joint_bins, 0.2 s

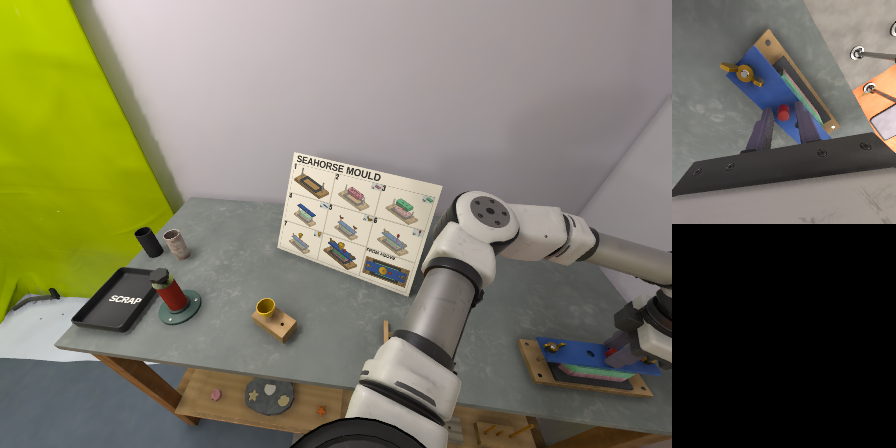R joints 14 100 101 82 79 82 18, 589 -475 81, 2 2 -100, -92 38 -1, 30. Torso joints 600. Base. Camera 253 17 619, 74 15 -66, 20 -98 0

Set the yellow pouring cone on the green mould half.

127 132 125 128 125 132 128 70 128 128 128 128
